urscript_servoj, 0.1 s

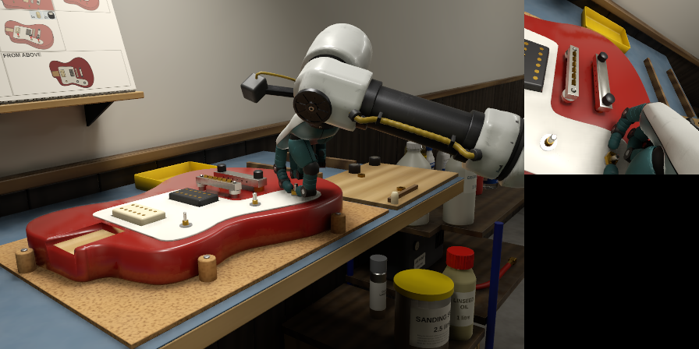R joints 19 0 90 -29 -86 51, 506 -317 50, 0 0 -100, 57 -82 0, 8, tips 15 31 106, 21 63 109, 6 45 70, -10 42 62, -22 41 56. Torso joints 441. Base. Camera 343 369 258, 29 -93 -24, -96 -29 -4
servoj([0.3300, 0.0069, 1.5624, -0.5131, -1.4943, 0.8912])
rq_move(234)
set_thumb([0.015, 0.031, 0.106])
set_index([0.021, 0.063, 0.109])
set_middle([0.006, 0.045, 0.070])
set_ring([-0.010, 0.042, 0.062])
set_little([-0.022, 0.041, 0.056])
set_torso([0.441])
set_base([0.000, 0.000, 0.0000])

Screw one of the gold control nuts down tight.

rq_move(245)
set_thumb([0.006, 0.034, 0.106])
set_index([0.029, 0.058, 0.108])
set_little([-0.021, 0.041, 0.055])
set_base([0.000, 0.000, -0.0002])
